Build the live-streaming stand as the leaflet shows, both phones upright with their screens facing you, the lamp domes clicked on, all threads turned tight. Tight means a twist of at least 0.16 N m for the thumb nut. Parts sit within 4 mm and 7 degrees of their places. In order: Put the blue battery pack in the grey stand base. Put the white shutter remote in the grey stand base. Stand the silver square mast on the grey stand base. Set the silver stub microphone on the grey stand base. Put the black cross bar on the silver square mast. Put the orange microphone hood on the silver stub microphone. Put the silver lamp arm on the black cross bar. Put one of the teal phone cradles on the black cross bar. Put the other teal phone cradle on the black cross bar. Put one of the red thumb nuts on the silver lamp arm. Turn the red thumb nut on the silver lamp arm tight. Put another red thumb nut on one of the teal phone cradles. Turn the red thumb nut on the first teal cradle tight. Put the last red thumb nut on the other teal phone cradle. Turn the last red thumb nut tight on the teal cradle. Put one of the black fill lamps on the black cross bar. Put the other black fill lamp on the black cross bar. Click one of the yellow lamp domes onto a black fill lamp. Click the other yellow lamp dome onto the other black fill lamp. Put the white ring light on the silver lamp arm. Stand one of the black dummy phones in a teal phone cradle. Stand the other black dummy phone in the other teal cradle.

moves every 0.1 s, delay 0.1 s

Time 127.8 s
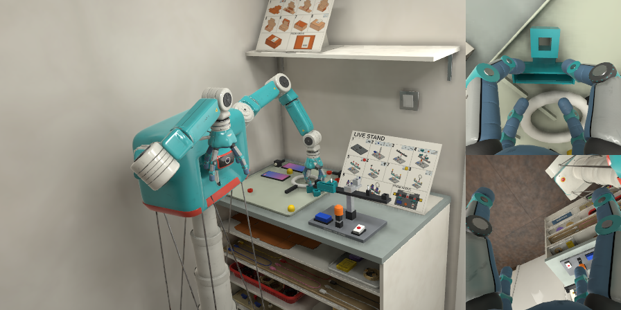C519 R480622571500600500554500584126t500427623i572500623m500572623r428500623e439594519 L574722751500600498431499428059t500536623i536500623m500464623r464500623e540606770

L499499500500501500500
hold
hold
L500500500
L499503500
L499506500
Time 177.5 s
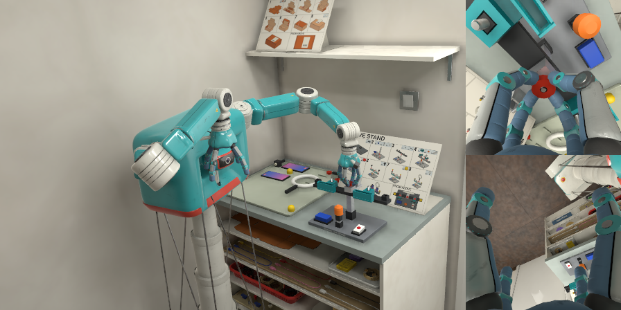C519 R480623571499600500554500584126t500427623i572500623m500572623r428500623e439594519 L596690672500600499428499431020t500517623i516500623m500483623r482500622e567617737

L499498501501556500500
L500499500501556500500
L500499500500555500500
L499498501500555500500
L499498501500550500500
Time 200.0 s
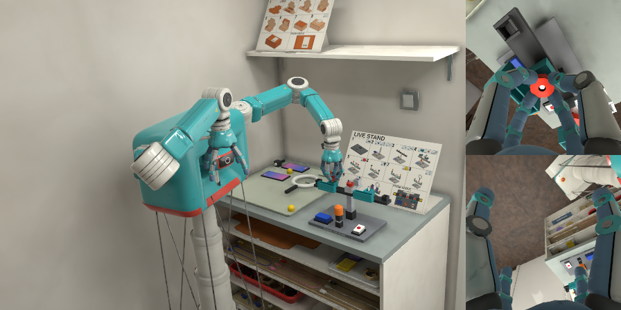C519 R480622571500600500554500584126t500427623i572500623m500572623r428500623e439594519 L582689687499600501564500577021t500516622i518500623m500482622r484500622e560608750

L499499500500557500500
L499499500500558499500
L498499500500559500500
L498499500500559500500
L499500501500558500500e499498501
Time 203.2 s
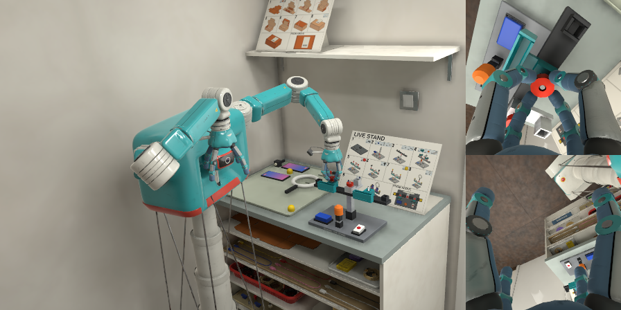C519 R480622571500600500554500584126t500427623i572500623m500572623r428500623e439594519 L582689687498600499450500587026t500519623i520500623m500480623r481500623e559608751

L499499500498458499500t500505500i504500500m500497500r495500500
L499499501499448500500i502500500
L499499501499444501500
L500499500498443500500e498497502
L500499500498443500500
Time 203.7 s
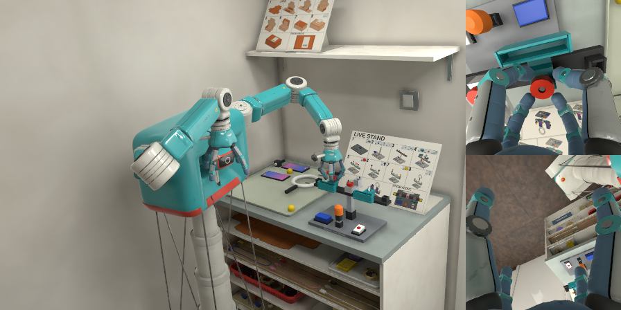C519 R480622571500600500554500584126t500427623i572500623m500572623r428500623e439594519 L582689687499600496402500517034t500524623i524500623m500476623r476500623e558608752

L499498500499443501500
L499498501499443502500
L499499501499443502500
L499499500499443501500
L499499500500444501500e501497498
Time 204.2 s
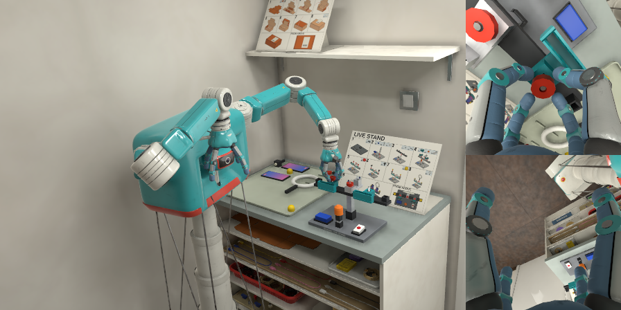C519 R480622571500600500554500584126t500427623i572500623m500572623r428500623e439594519 L582689687502600494438497422034t500524623i524500623m500476623r476500623e558608753

L499499500499444502500
L500498500499443501500
L500499501499443501500
L499499501499443502500
L499498500499443502500
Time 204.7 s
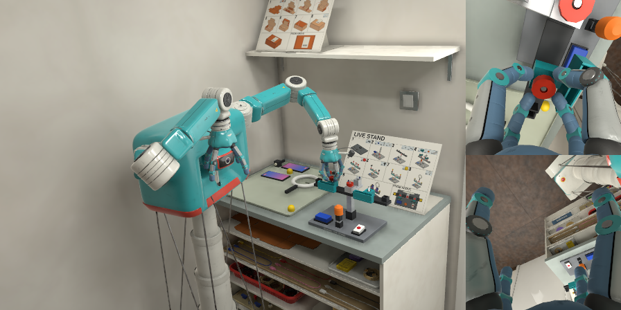C519 R480622571500600500554500584126t500427623i572500623m500572623r428500623e439594519 L582689687503600496538495408034t500524623i524500623m500476623r476500623e558607753

L500498500500444501500e502499497
L500499500500444501500
L499499500499443501500
L499499501499442502500
L499499501499444502500
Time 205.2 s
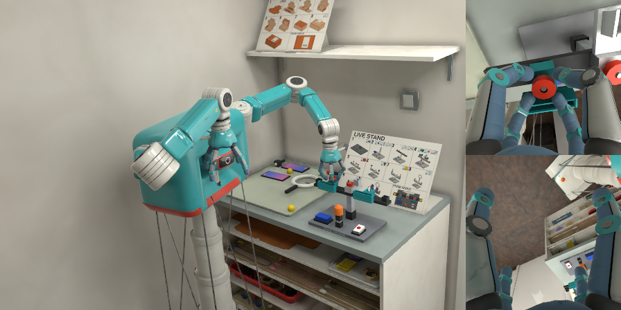C519 R480622571500600500554500584126t500427623i572500623m500572623r428500623e439594519 L582689687503600498599497488034t500524623i524500623m500476623r476500623e559608752

L499499500499443501500e501499498
L499499500500445501500
L500498500500453501500
L500499500499463501500
L500499500499479501500
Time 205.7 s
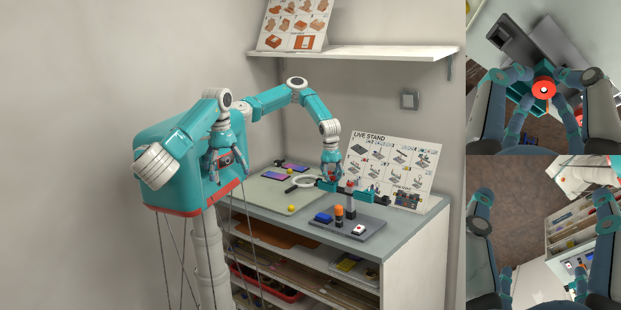C519 R480622571500600500554500584126t500427623i572500623m500572623r428500623e439594519 L582689687501600499566500575034t500524623i524500623m500476623r476500623e559608751

L499498501500493500500
hold
hold
L501499500t500496500i496500500m500503500r504500500
Lt500495500i495500500r505500500
Lt500495500m500504500
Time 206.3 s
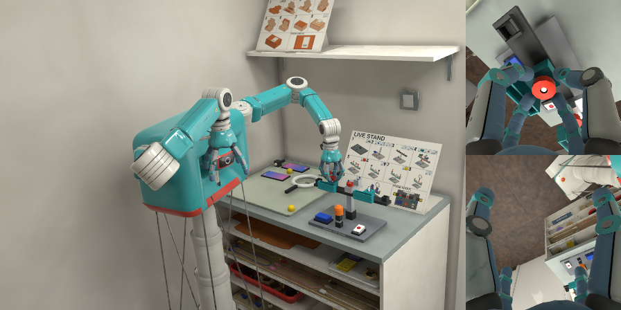C519 R480622571500600500554500584126t500427623i572500623m500572623r428500623e439594519 L582689687501600499557501582033t500523623i523500623m500477623r477500623e559608751

Lt500495500i495500500m500504500r505500500
Lt500495500i495500500r505500500
Lt500501500i499500500r503500500
Lt500495497i492500496m500507497r508500496
L500499500500502500500t500489494i484500491m500515492r515500491
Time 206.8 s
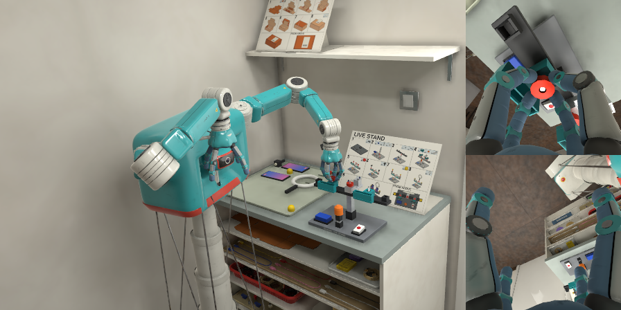C519 R480622571500600500554500584126t500427623i572500623m500572623r428500623e439594519 L582689687501600499557501582025t500518624i519500624m500480623r482500624e559608751

L500499500500514500500t500487493i481500490m500517491r518500490
L500498500500528500500t500491496i485500493m500513494r514500493
L500498500500541500500i486500493
L499499500500550500500e501499498
L499499500500555500500
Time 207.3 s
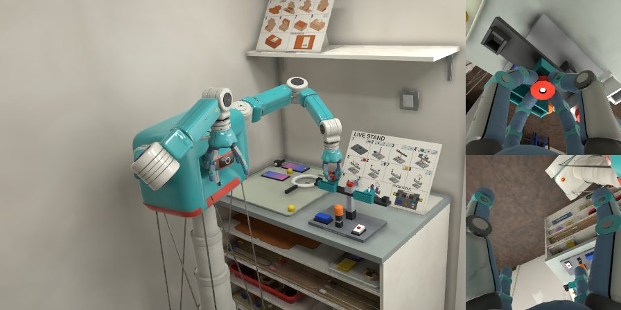C519 R480622571500600500554500584126t500427623i572500623m500572623r428500623e439594519 L582689687500600499583501555022t500517622i518500623m500482622r483500622e559609751

L499499500500556500500
L499499500500556500500
L499498500500556500500
L499498501500556500500e500497499
L499499501500555500500
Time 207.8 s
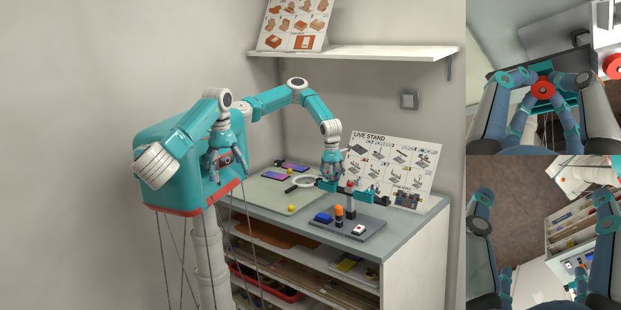C519 R480622571499600500554500584126t500427623i572500623m500572623r428500623e439594519 L582689687500600499590500456022t500517622i518500623m500482622r483500622e559609751

L499499500500555500500
L499499500500556500500
L500498500500556500500
L500498500500556500500
L499499501500555500500e500497499
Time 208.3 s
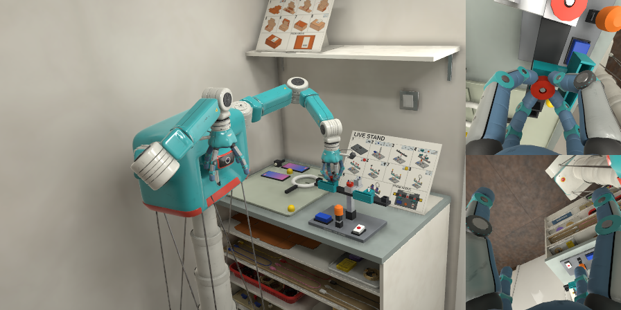C519 R480622571500600500554500584126t500427623i572500623m500572623r428500623e439594519 L582689687500600499508499400022t500517622i518500623m500482622r483500622e559609751

L499499501500555500500
L500498500500556500500
L499499500500556500500
L499499500500556500500
L499499500500556500500
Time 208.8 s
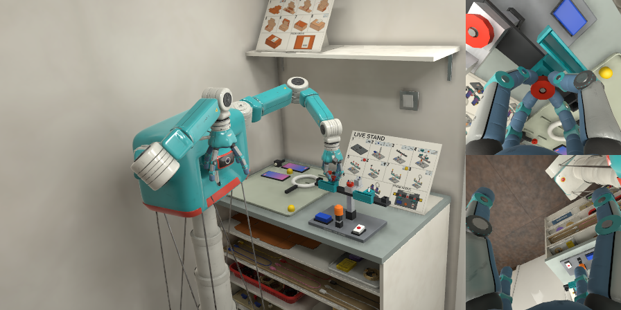C519 R480622571500600500554500584126t500427623i572500623m500572623r428500623e439594519 L582689687500600500418500442022t500517622i518500623m500482622r483500622e559608751

L500499500500555500500
L500499500500555500500e500497500
L500499500500555500500
L500498500500554500500
L499499501500547500500
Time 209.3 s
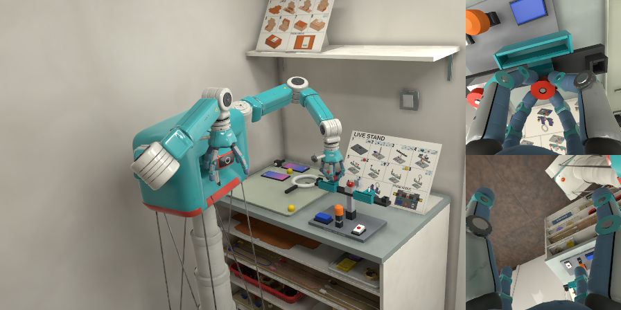C519 R480622571500600500554500584126t500427623i572500623m500572623r428500623e439594519 L582689687500600499409500541022t500517622i518500623m500482622r483500622e559608750

L499499501500536500500
L500499500500520500500
L500499500500507500500
hold
hold
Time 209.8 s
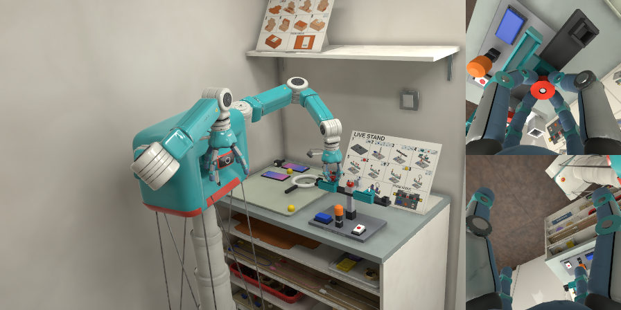C519 R480622571500600500554500584126t500427623i572500623m500572623r428500623e439594519 L582689687500600499443501582022t500517622i518500623m500482622r483500622e559609751

L499498500t500493497i489500495m500509496r510500495
Lt500498499i496500499m500503499r504500499
Lt500501500i501500500m500499500r499500500
L500499500500497499500t500502500i502500500m500498500r498500500
L500499500500486500500t500503500i503500500m500497500r497500500
L499499501500473500500t500503500i503500500m500497500r497500500
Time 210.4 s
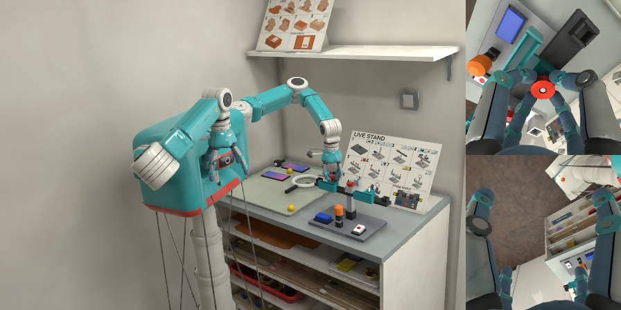C519 R480622571500600500554500584126t500427623i572500623m500572623r428500623e439594519 L582689687501600500440501580026t500519623i520500623m500480622r481500623e559608751

L499499501500459500500t500503500m500499500
L499498501500449500500e500497499
L499498501500446500500t500502500i502500500m500499500r498500500
L499498501500445500500r498500500
L498499501500445500500m500498501
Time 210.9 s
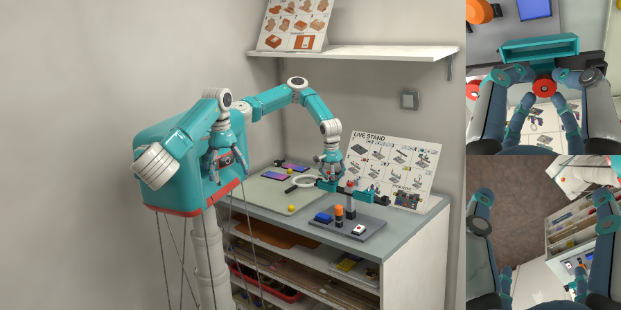C519 R480622571500600500554500584126t500427623i572500623m500572623r428500623e439594519 L582689687500600500400500508032t500523623i523500623m500478622r478500623e559608751

L499499501500445500500t500501500i501500500
L500499500500445500500r499500500
L500499500500444500500e501499498
L499499500500445500500
L499498500500445500500
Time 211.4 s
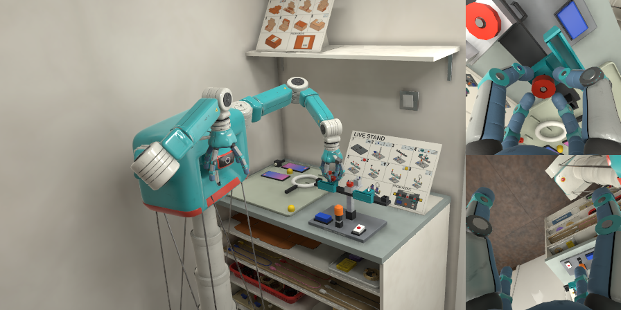C519 R480622571500600500554500584126t500427623i572500623m500572623r428500623e439594519 L582689687499600500443499418035t500524623i524500623m500476623r476500623e559608751

L499498501500445500500
L499499501501444500500
L499499501501445500500e500499500
L500499500500445499500
L500499500500445499500
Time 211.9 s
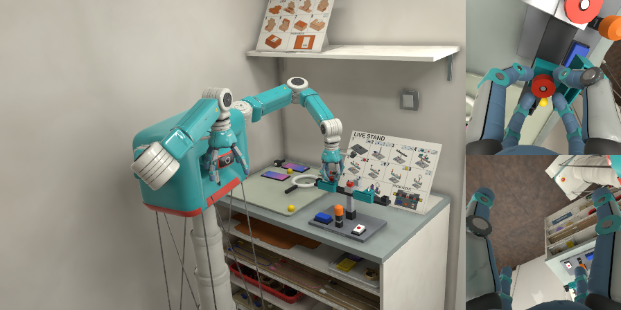C519 R480623571500600500554500584126t500427623i572500623m500572623r428500623e439594519 L582689687499600499541500409035t500524623i524500623m500476623r476500623e559608751

L499499500500445500500e500498500
L499498501500444500500
L500498500500444500500
L499499500500445500500
L499499500500445500500
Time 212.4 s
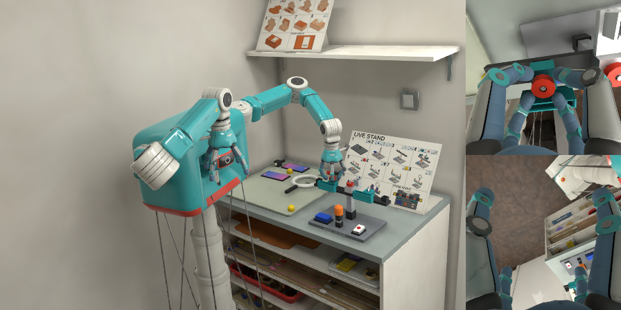C519 R480622571500600500554500584126t500427623i572500623m500572623r428500623e439594519 L582689687499600499599501489035t500524623i524500623m500476623r476500623e559608751

L499499501501445500500
L499499501501446500500e500498500
L500499500500454500500
L500498500500465500500
L500498501500480500500
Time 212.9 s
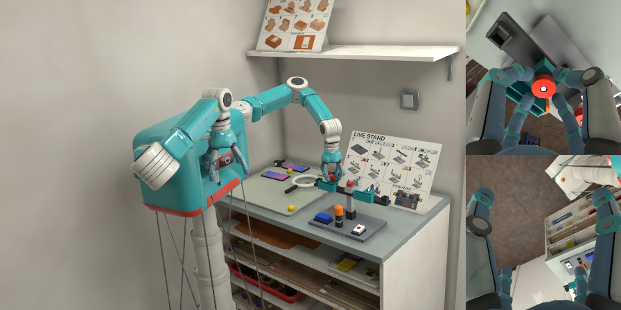C519 R480622571500600500554500584126t500427623i572500623m500572623r428500623e439594519 L582689687500600499568501574035t500524623i524500623m500476623r476500623e559608751

hold
L499499500
hold
Lt500497500i496500500m500504500r504500500
Lt500496500i495500500m500505500r505500500
Lt500496500i495500500m500505500
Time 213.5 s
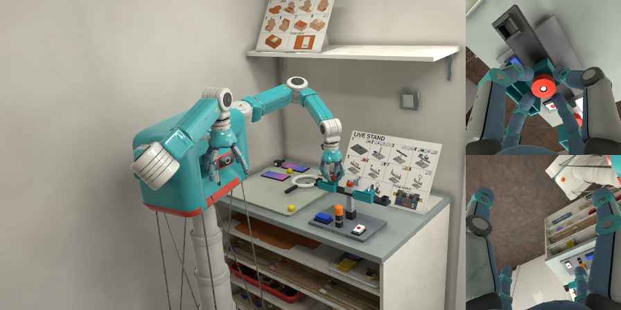C519 R480622571500600500554500584126t500427623i572500623m500572623r428500623e439594519 L582689687500600499559501581033t500523623i523500623m500477623r476500623e559608751

Lt500496500i495500500m500506500r505500500
Lt500496500i495500500m500505500r505500500
Lt500498500i497500500m500506500r505500500
Lt500497498i494500497m500506497r505500497
Lt500491495i486500492m500514492r513500493
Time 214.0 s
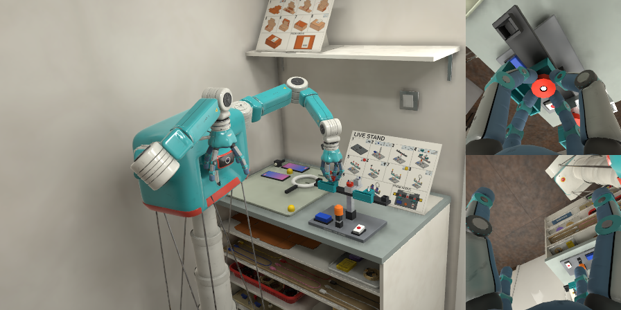C519 R480622571500600500554500584126t500427623i572500623m500572623r428500623e439594519 L582689687500600499559501581024t500519623i519500624m500482624r482500624e559608751

Lt500486492i479500487m500521487r520500488
Lt500486493r520500489
L499498501500502500500i480500489
L499498501500513500500
L499499500500527499500r520500489
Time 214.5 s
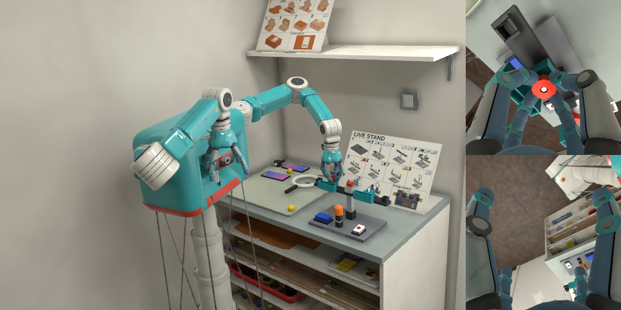C519 R480622571500600500554500584126t500427623i572500623m500572623r428500623e439594519 L582689687500600499560501580021t500518622i517500622m500484623r483500623e559608751

L499499500500541499500
L499498500500551500500e500499500
L500498501500555500500
L500499501500555500500
L499499500500555500500e500498500
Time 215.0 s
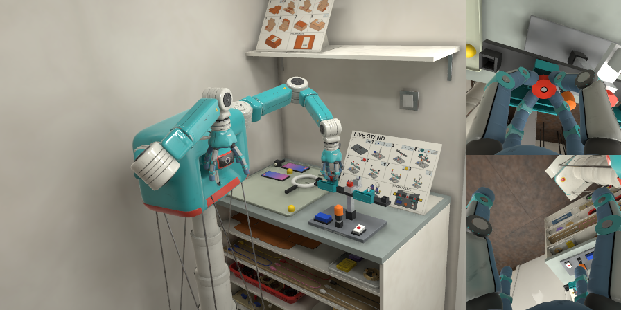C519 R480622571500600500554500584126t500427623i572500623m500572623r428500623e439594519 L582689687500600499599500515020t500518622i517500622m500484623r483500623e559608751

L499499500500556500500
L499498500500556500500
L499499501500556500500
L499499500500555499500
L499498500500555499500e500499500
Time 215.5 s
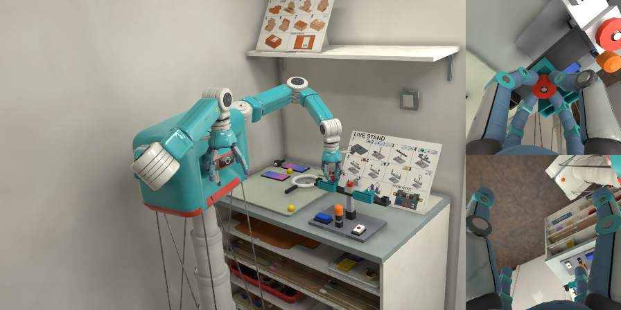C519 R480622571500600500554500584126t500427623i572500623m500572623r428500623e439594519 L582689687500600499563500422020t500518622i517500622m500484623r483500622e559608751

L499498500500556500500
L500499500500556500500
L500499501500555500500
L499498501500555500500e500497499
L499498501500556500500
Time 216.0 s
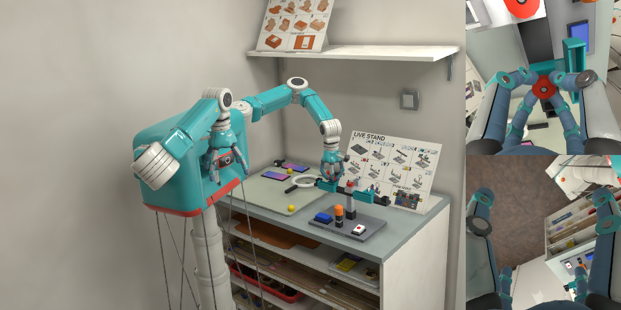C519 R480622571500600500554500584126t500427623i572500623m500572623r428500623e439594519 L582689687500600499465499406020t500518622i517500622m500484623r483500622e559609751

L499498500500556500500
L499499501500555500500
L499499501500555500500
L499498501500556500500
L499498500500555500500e500498500
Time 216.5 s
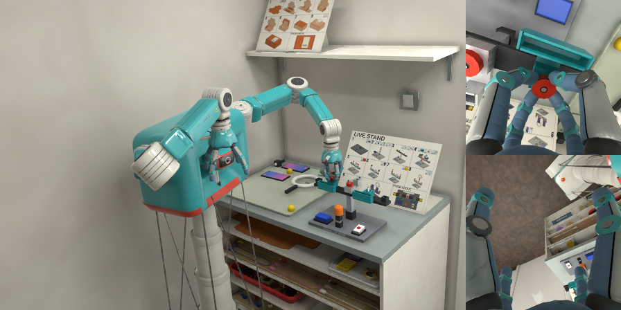C519 R480622571499600500554500584126t500427623i572500623m500572623r428500623e439594519 L582690687500600499402500483020t500518622i517500622m500484623r483500622e559608751

L499499501500555500500
L500498500500554500500i481501490r520501489
L500498501500547500500
L499498500500536500500
L499498500500520499500
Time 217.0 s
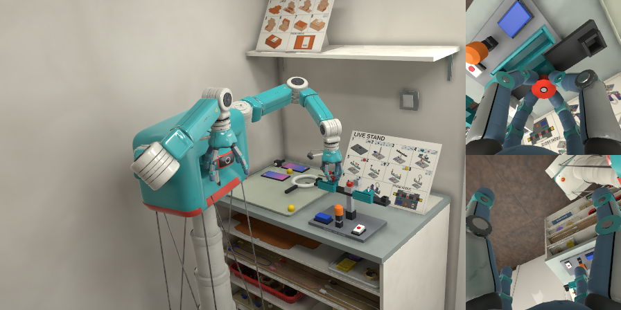C519 R480622571500600500554500584126t500427623i572500623m500572623r428500623e439594519 L582689687500600499431501572020t500518622i517500622m500484623r483500622e559608751

hold
L499499501500501500500
hold
hold
L499498500t500490495i485501493m500515492r515501492
L499497500t500497499i495500498m500505498r505500498
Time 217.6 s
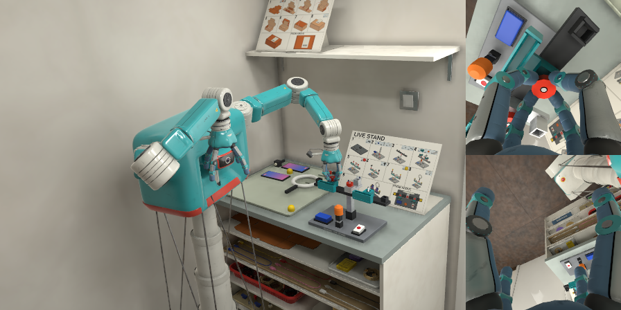C519 R480622571500600500554500584126t500427623i572500623m500572623r428500623e439594519 L582690687500600499445501583020t500518622i517500622m500484623r483500622e559608751

Lt500501500i501500500m500499500r499500500
L499499501500498500500t500502500i502500500m500498500r498500500
L499499501500486500500t500503500i503500500m500497500r497500500
L500499501500472500500t500503500i503500500m500497500r497500500e500498500
L500499501499459500500
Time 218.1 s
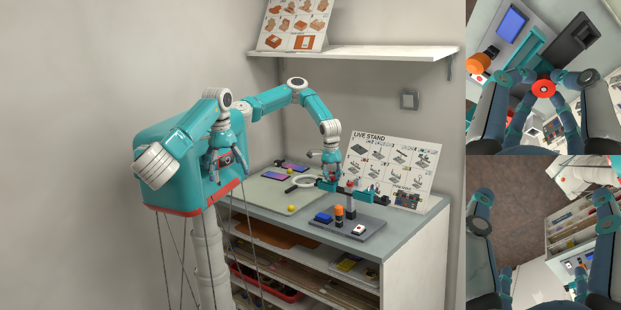C519 R480622571500600500554500584126t500427623i572500623m500572623r428500623e439594519 L582689687500600499433501575027t500521623i520500623m500480623r480500623e559609751

L500499501499450500500
L499499501500445500500i502500500m500497500r498500500
L500499500500445500500t500501500i502500500e501499498
L499499500500445500500i502500500
L499498500500445500500t500501500r499500500
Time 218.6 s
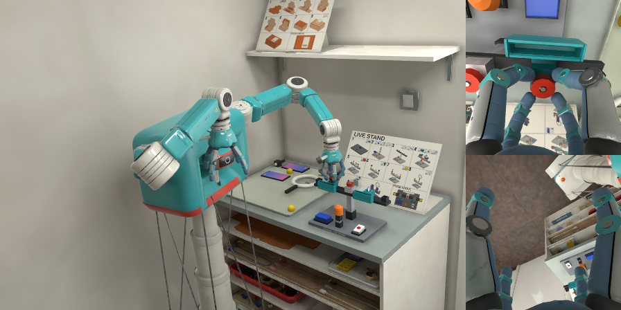C519 R480622571500600500554500584126t500427623i572500623m500572623r428500623e439594519 L582690687500600499401500489033t500523623i523500623m500477623r477500623e559608751

L499499501500444500500
L500499501500444500500
L500498500500445500500t500501501e500498500
L499498500500445500500
L499499500500445500500
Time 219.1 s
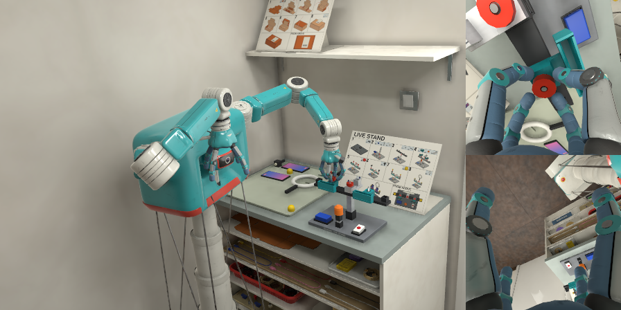C519 R480623571500600500554500584126t500427623i572500623m500572623r428500623e439594519 L582689687500600499459499409034t500524623i524500623m500476623r476500623e559608751

L499499501500445500500
L500499501500445500500
L499499500500444500500e500498500
L499499500500444500500
L499498500500445499500
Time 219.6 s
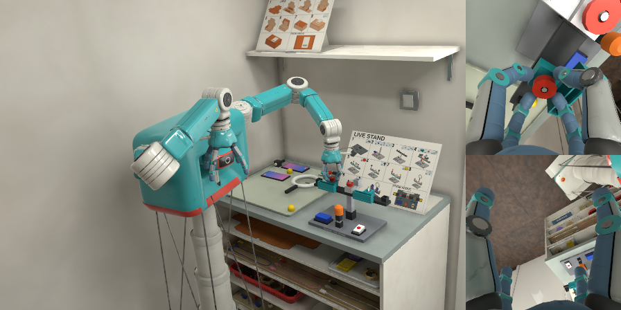C519 R480622571500600500554500584126t500427623i572500623m500572623r428500623e439594519 L582690687500600499558500419035t500524624i524500623m500476623r476500623e559608751

L499499501500445500500
L500499501500444500500
L500498500500444500500e500498500
L499499500500445500500
L499499500500445500500
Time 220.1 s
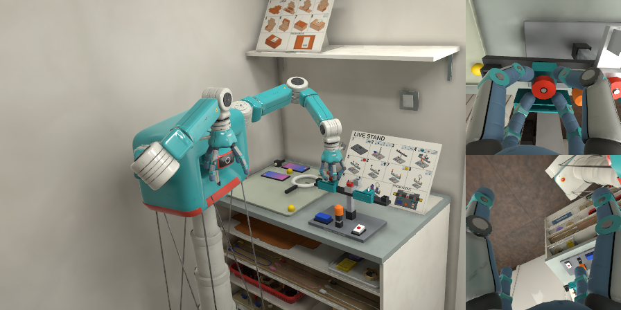C519 R480622571500600500554500584126t500427623i572500623m500572623r428500623e439594519 L582689687500600499600500509035t500524624i524500623m500476623r476500623e559608751

L499499501500446500500
L500498500500454500500
L500498500500465500500
L499499500500480500500e500498500
L499499501
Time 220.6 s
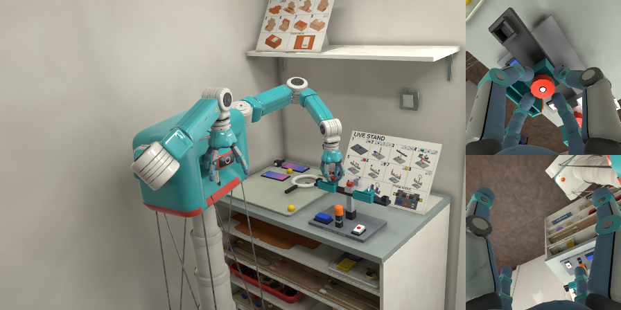C519 R480622571500600500554500584126t500427623i572500623m500572623r428500623e439594519 L582689687500600499561501579035t500524624i524500623m500476623r476500623e559609751

L499499501500499500500
hold
Lt500495500i496500500m500505500r504500500
Lt500494500i495500500r505500500
Lt500494500i495500500m500506500
Lt500494500i495500500m500506500r505500500
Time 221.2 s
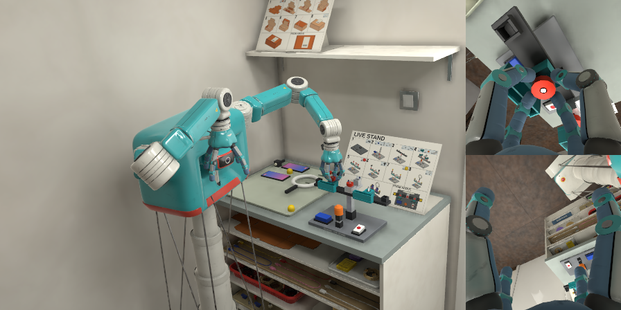C519 R480622571500600500554500584126t500427623i572500623m500572623r428500623e439594519 L582690687500600499559501581027t500520624i521500623m500480624r479500623e559608751

Lt500499499i495500500m500501499r501500500
Lt500496498i496500498m500506497r504500498
Lt500490495i488500494m500514493r512500494
Lt500485493i482500490m500521490r520500490
L500498500500502500500m500520490
L500498500500514500500r518500491
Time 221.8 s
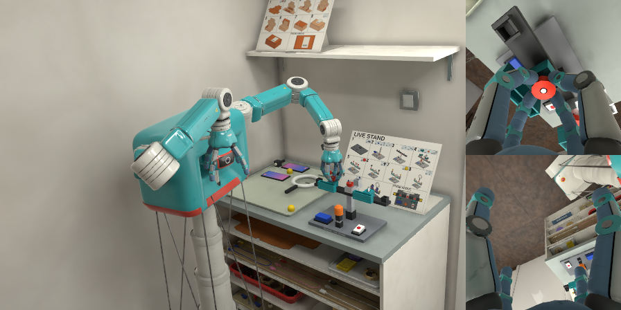C519 R480622571500600500554500584126t500427623i572500623m500572623r428500623e439594519 L582690687500600499559501581022t500517623i517500623m500481623r481500623e559608751

L499498500500528500500
L499499500500541500500r518500491
L499499500500551500500
L499499501500555500500i482500490m500520489r519500490e500496499
L499499501500555500500t500486492m500521489
